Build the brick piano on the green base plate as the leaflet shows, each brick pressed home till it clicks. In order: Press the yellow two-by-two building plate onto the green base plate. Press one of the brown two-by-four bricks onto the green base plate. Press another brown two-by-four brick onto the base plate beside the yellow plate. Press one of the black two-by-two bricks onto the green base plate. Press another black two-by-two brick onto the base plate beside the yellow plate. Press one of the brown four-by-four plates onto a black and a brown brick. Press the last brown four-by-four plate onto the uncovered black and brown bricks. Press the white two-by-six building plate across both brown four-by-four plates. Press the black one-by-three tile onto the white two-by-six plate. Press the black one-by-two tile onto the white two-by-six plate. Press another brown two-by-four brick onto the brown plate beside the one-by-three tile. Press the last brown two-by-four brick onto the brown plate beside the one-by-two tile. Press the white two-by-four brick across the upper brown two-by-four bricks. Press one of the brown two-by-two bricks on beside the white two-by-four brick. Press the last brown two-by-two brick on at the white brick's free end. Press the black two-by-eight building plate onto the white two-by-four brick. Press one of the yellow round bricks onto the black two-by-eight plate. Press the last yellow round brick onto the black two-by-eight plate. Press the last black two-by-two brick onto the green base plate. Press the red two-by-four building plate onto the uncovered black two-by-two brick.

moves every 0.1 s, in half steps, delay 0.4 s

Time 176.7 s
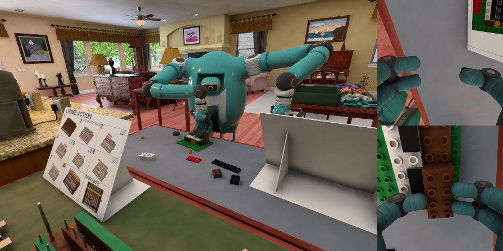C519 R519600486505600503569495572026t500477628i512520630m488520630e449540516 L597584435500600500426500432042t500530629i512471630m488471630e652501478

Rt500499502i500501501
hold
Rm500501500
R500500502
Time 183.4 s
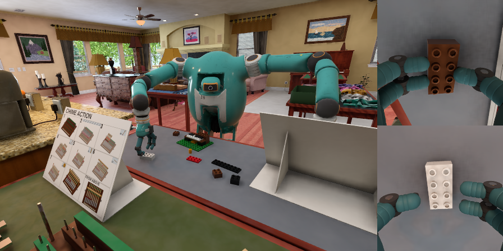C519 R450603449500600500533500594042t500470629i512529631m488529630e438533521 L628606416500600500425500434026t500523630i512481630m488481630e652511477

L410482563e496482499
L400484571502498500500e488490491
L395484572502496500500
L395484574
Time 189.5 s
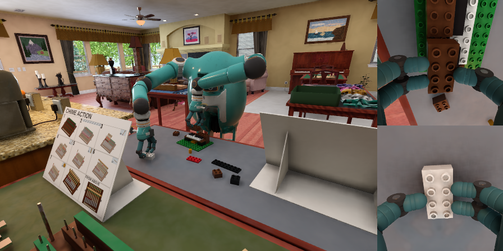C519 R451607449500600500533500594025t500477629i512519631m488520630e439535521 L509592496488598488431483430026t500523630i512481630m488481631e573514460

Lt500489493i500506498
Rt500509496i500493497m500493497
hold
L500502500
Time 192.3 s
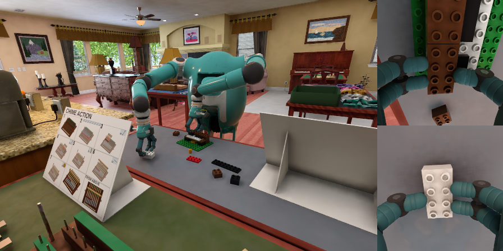C519 R451605449500600500533500594025t500477630i512519631m488519631e439533521 L508600496488599488432483429026t500523628i512480630m488480630e572519461

hold
L500516500498500500500
L500508500498500502500t500487496i500511497m500511497
R498496498 L502502500497500503500t500495498i500504499m500504499
L500498500t500501499i500499500m500499500
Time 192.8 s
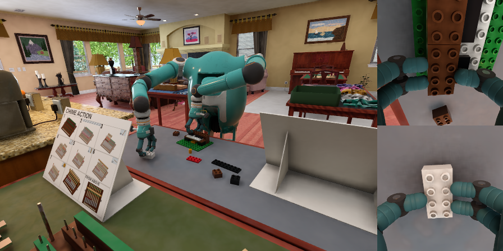C519 R451606449500600500533500594025t500477630i512519631m488519631e439533521 L508601496489599489432484429027t500524627i512480628m488480629e572520461

L500498500498500500500t500502499i500498499m500498499
Lt500504499i500496500m500496500
hold
Lt500501501i500496501m500496501
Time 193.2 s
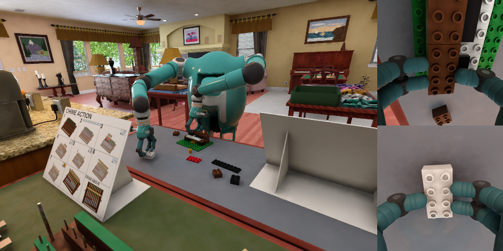C519 R451606449500600500533500594025t500477630i512519631m488519631e438533521 L508600496487598488432482429026t500524628i512481629m488481629e572520461

Lt500500502i500496501m500496501
Li500497501m500497501
R502502502 L500498500t500502501i500496501m500496501
R509498506500502500500 L500490500t500502501i500496501m500496501
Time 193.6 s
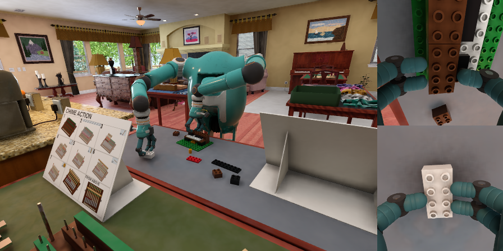C519 R451605449500600500533500594025t500477630i512519631m488519631e438533521 L508600496487598487432482429033t500528627i512478629m488478629e572519461

R519494515500504500500 L503480497
R539488527500506500500 L509476486500502498500
R557484538500510500500 L518476473503504497500
R573478550502514500500 L534480448505506495500
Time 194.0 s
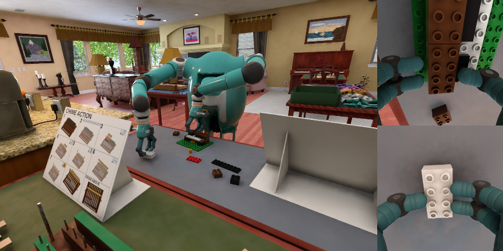C519 R451605449500600500533500594025t500477630i512519631m488519631e438533521 L508599496487598487432482429038t500529629i512473630m488473630e572519461

R584476556502516500500 L547488429506508491500
R587474557502516500500 L556492416506510491500e577474487
R587474559502516498500 L559492413508512492500
R587474559500518498500 L559490413508512492500
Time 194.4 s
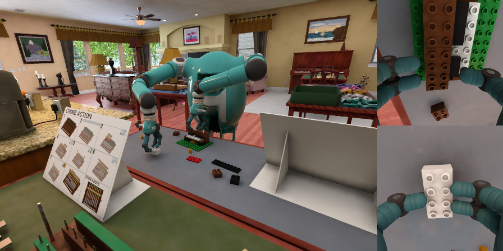C519 R461602456500600500539501592025t500477630i512519631m488519631e434532525 L511594491488599489430484430042t500530629i512471631m488471631e580514459

R589476561502518498500 L557494414506510491500
R589476559502516498500 L548498427506508493500
R587478559502516500500e524498477 L537504445505506495500
R585482558502516500500 L522512468503504497500
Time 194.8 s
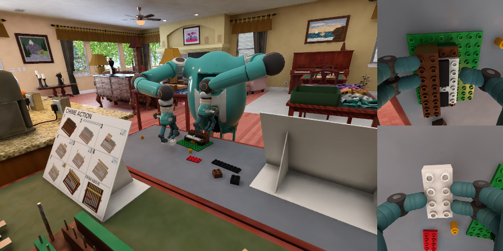C519 R480596469499600500550500587025t500477630i512519631m488519631e433532526 L524592473494600495424492435042t500530629i512471631m488471631e597509457

R582486556502516500500 L509518488501504496500
R569494547500514498500
R550504534500510498500 L500504500
R529514519502506498500
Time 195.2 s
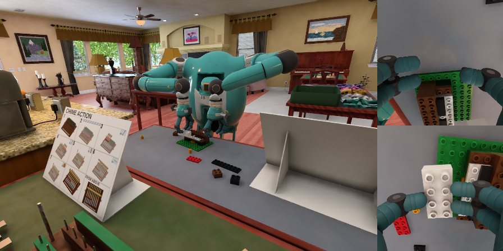C519 R499591483499600501561500580025t500477630i512519631m488519631e438532521 L534592459499600500421499439042t500530629i512471631m488471631e605509457

R511520507
R502514500
hold
hold
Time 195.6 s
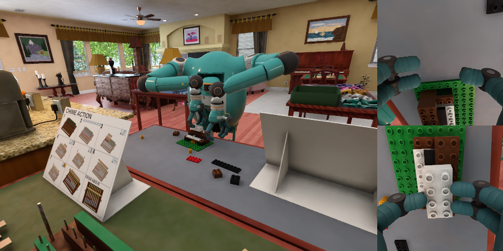C519 R513590492500600501568500574025t500477630i512519631m488519631e444535518 L535594458500600500420500440042t500530629i512471631m488471631e605510457

hold
hold
R500502500500502500500
R500506500500504500500
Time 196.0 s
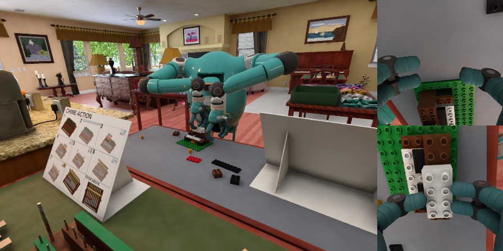C519 R513592492500600502568499573025t500477630i512519631m488519631e444536518 L535594458500600500420500440042t500530629i512471631m488471631e604510457

R500508500
R500508500
R500508500
R500506500
R500504500
hold
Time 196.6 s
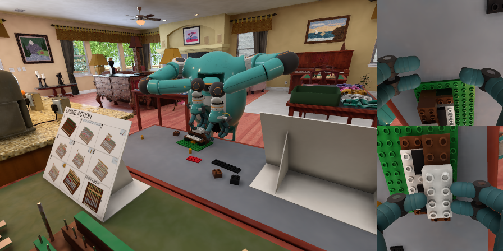C519 R513593492500600502569499572025t500477630i512519631m488519631e444537518 L535594458500600500420500440042t500530629i512471631m488471631e604510457

hold
R500512500502500500500t500517490i500487494m500486492
R498522498504500499500t500519489i500485493m500485491
R498526498505500497500
R498528500503500497500m500484492
R498530502503502497500i500483492m500484493
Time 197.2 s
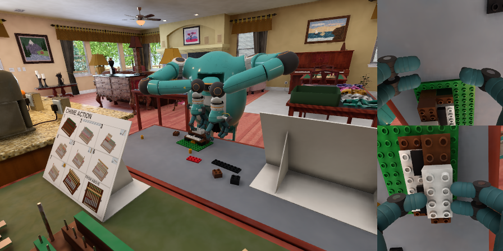C519 R513594492500600502569499572025t500477630i512519631m488519631e444537518 L535594458500600500420500440042t500530629i512471631m488471631e604510457

R498532502
R498532502504500501500
hold
R498530502
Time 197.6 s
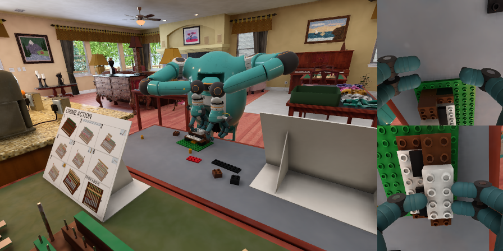C519 R514596492502600503569496572025t500477628i512520630m488520630e444538519 L535594459500600500420500440042t500530629i512471631m488471631e604510457

hold
R498528502
R498518502500500502500
R498508502497500505500t500514495i500487496m500488496
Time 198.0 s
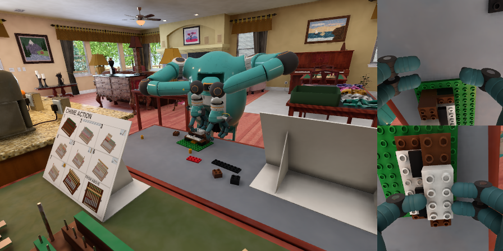C519 R514596492503600504569495572026t500477628i512520630m488520629e444538519 L535594459500600500420500440042t500530629i512471631m488471631e604511457

R498502502497500505500t500505498i500495499m500496499
R500498502497500503500t500499499i500501500m500501500
R498498502t500497499i500502500m500502500
Rt500496500i500504500m500504500
R500500500t500497500i500506500m500506500
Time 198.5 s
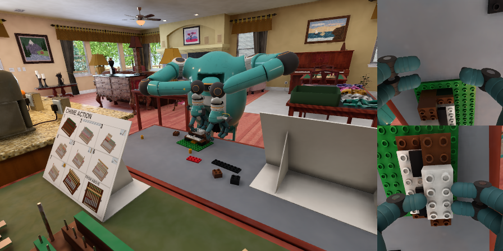C519 R514595492500600503569498572025t500477629i512519630m488519630e444538518 L535594458500600500420500440042t500530629i512471631m488471631e604510457

Rt500498501i500505500
Rm500503501
hold
R500500500t500498500i500503500m500503500 L500502498
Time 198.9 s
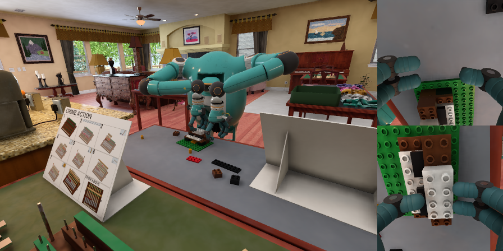C519 R513595492500600502569499572032t500473628i512523630m488523630e444537518 L535593458500600500420500440042t500530629i512471631m488471631e605510457

R500492500t500498500i500503500m500503500 L504500491
R498482502500496500500 L511498480500502500500
R491466502500484500500t500499501 L522492458500504500500
R484456500498472500500 L530490441500506500500
R475458500498470500500 L530494439502506500500
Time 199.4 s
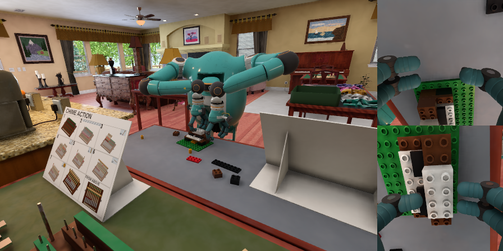C519 R513595492500600502569499572038t500472629i512527630m488527630e444537518 L535593458500600500420500440042t500530629i512471631m488471631e605510457

R473468502500474500500 L526500449502504500500
R479484501500482500500 L515508469500502500500
R489498502500488500500 L507516487498502500500
R496504501 L503514497
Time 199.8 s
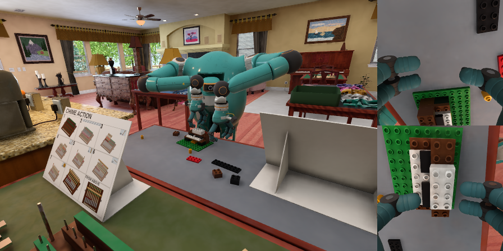C519 R511587492500600500558500581041t500470630i512529630m488528630e441531519 L540592448500600500418500443042t500530629i512471631m488471631e610509458

hold
hold
B500500499
B496496489
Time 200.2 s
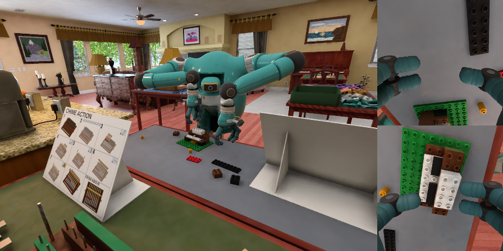C519 R507584493500600500548500588041t500470630i512529630m488528630e438529520 L544594442500600500417500445042t500530629i512471631m488471631e612511458

B490489472
R497500503 B484483455
B480480447
B480480448
B484484457
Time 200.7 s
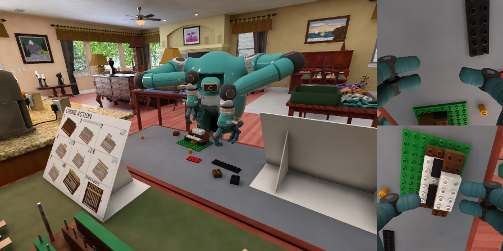C519 R505584494499600501550500587041t500470630i512529630m488528630e435529527 L541594443500600500415500447042t500530629i512471631m488471631e606511458

B491491474
R503502495500500500500
hold
hold
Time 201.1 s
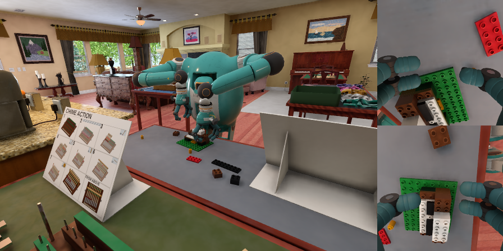C519 R489584514500600500562500578041t500470630i512529630m488528630e426529555 L517593458500600500408500460042t500530629i512471631m488471631e584511461

hold
hold
hold
L500502500
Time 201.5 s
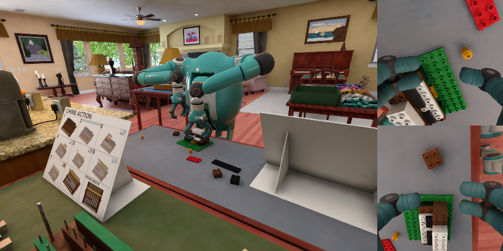C519 R488584516500600500565500576041t500470630i512529630m488528630e426529558 L513594459500600500407500463042t500530629i512471631m488471631e583511461

hold
hold
hold
R496510501500496500500 L503502488
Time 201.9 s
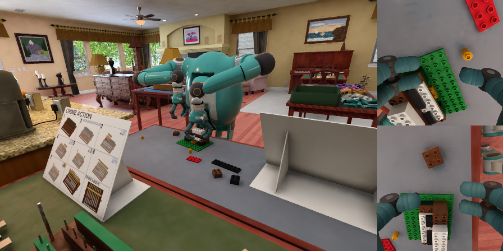C519 R487584516500600500565500576041t500470630i512529630m488528630e426529558 L513594460500600500407500463042t500530629i512471631m488471631e583511461

R491522502500490500500 L506502475500502500500
R485542505500480500500 L513504454
R478558507500472500500 L517508434500504500500
R476566507500468500500 L522510415500506500500
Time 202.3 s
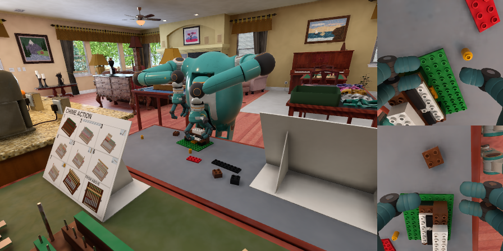C519 R487585516500600500564500577041t500470630i512529630m488528630e426530558 L513594459500600500407500463042t500530629i512471631m488471631e583511461

R476562507500470500500 L527510401500506500500
R485546505500478500500 L528512396500506502500
R493530503500486500500 L528512396500506502500
R498514500 L528512398500508500500
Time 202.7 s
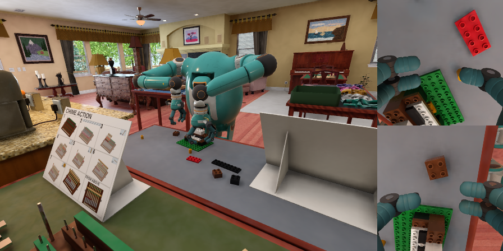C519 R483596518500600500548500588041t500470630i512529630m488528630e424535562 L517595445500600500406500466042t500530629i512471631m488471631e585513461

R500504500500498500500 L525512401498508500500
R500500500 L522514415498506500500
L517518434498504502500
L511520461
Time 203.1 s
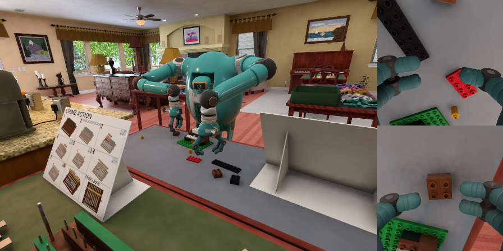C519 R481604518500600500537500593041t500470630i512529630m488528630e423537565 L524598422500600501404500471042t500530629i512471631m488471631e583518461

L504520482498502500500
L501512494
L500504500
L500500500
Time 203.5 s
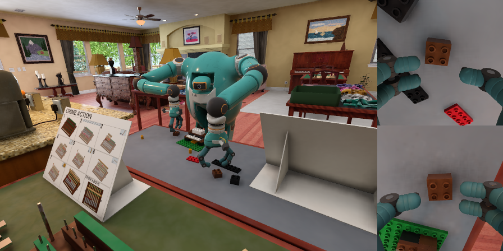C519 R481604518500600500537500593041t500470630i512529630m488528630e423537565 L528601408500600500403500474042t500530629i512471631m488471631e575524462

hold
hold
L504500501500502500500
L506502501500506500500
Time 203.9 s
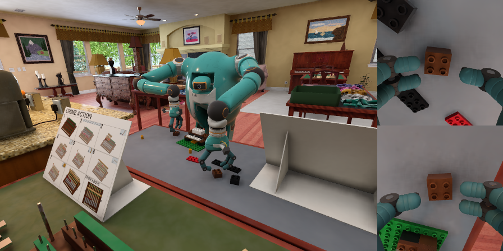C519 R481604518500600500537500593041t500470630i512529630m488528630e423537565 L528603407500600500403500475042t500530629i512471631m488471631e574525463

L508508502500508500500
L506514501500506500500
L502524500
L500530502
L500524502
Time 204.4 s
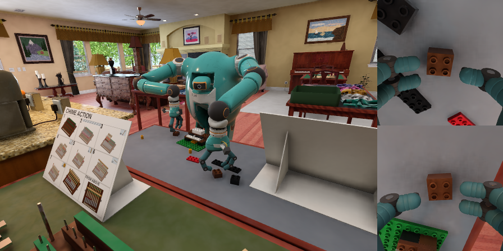C519 R481604518500600500537500593041t500470630i512529630m488528630e423537565 L529604408500600500402500478042t500530629i512471631m488471631e575525462

L500514498
L500508500
hold
hold
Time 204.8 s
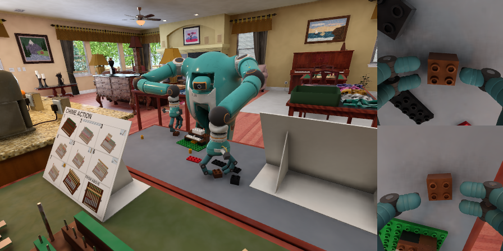C519 R481604518500600500537500593041t500470630i512529630m488528630e423537565 L530609408500600500402500479042t500530629i512471631m488471631e574528463

Lt500494500i500504500m500504500
Lt500493500i500505500m500505500
Li500505500m500505500
Li500505500m500505500
Li500505500m500505500
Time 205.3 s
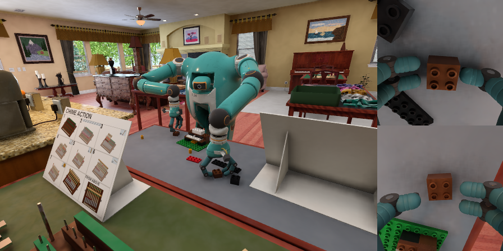C519 R481604518500600500537500593041t500470630i512529630m488528630e423537565 L530610408500600500402500479041t500530629i512471631m488471631e574529463

Lt500504500i500505500m500501500
Lt500499499i500502499m500502499
Lt500494497i500504498m500505498
Lt500489495i500505497m500508496
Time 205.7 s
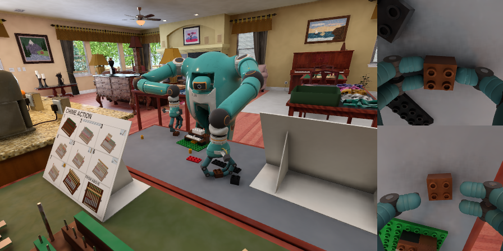C519 R481604518500600500537500593041t500470630i512529630m488528630e423537565 L530610408500600500402500479029t500524630i512477631m488477631e574529463

Lt500491496m500507497
Lt500490496i500508497m500509497
hold
hold
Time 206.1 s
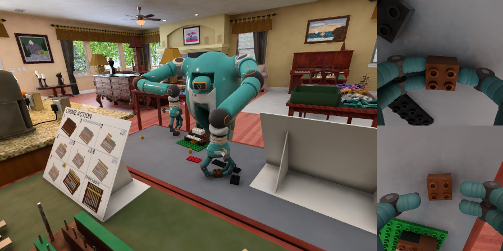C519 R481604518500600500537500593041t500470630i512529630m488528630e423537565 L530610408500600500402500479027t500523629i512479630m488479630e574529463

hold
L500498500
L500496500
hold
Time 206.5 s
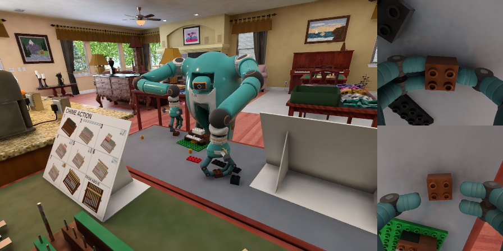C519 R481604518500600500537500593041t500470630i512529630m488528630e423537565 L530610408500600500402500479026t500523629i512479630m488479630e574529463

L500496500
L498492500
L500484502
L500478510500496500500
L497472532500490500500
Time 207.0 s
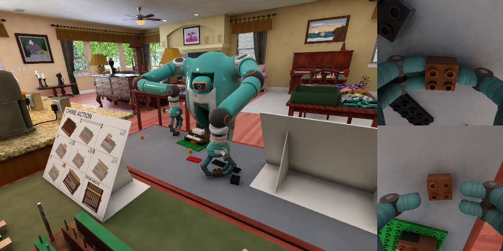C519 R481604518500600500537500593041t500470630i512529630m488528630e423537565 L530609408500600500402500479026t500523629i512479630m488479630e574528463

L495470558500484500500
L496470581500480500500
L494470599502478500500
L494470607502478498500e541456499
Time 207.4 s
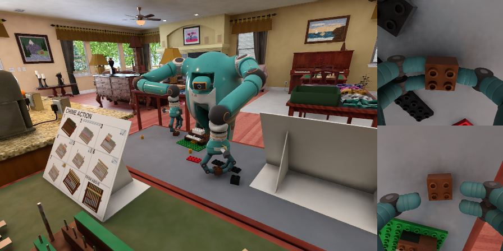C519 R481604518500600500537500593041t500470630i512529630m488528630e423537565 L529605410500600500403500477026t500523629i512479630m488479630e579524462

L494472607502476498500e531458501
L492472607502476500500
L492474607502476498500
L492472607502476498500
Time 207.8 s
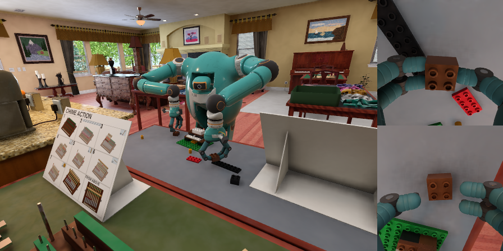C519 R481604518500600500537500593041t500470630i512529630m488528630e423537565 L528599428500600499407500462026t500523629i512479630m488479630e590514461

L492474607502478498500
L492476605502478498500
L494478599500476500500
L495486585500480500500
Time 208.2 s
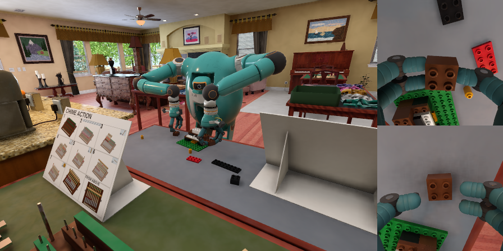C519 R481604518500600500537500593041t500470630i512529630m488528630e423537565 L525593452500600499416500446026t500523629i512479630m488479630e594508461

L495494565502486498500
L497508538502490498500
L498516516502494500500
L499512506502496500500
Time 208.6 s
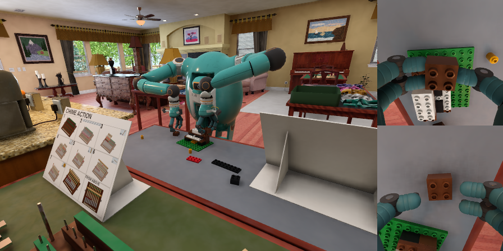C519 R481604518500600500537500593041t500470630i512529630m488528630e423537565 L524588474500600499426499433026t500523629i512479630m488479630e592506461

L500504500
hold
L500500500
R500502500
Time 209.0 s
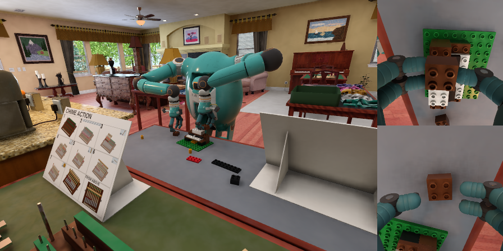C519 R481604518500600500537500593041t500470630i512529630m488528630e423537565 L523590482500600500431500428026t500523629i512479630m488479630e590507461

R500506500
R500514500
R502524500
R502530500
R502526500498500500500
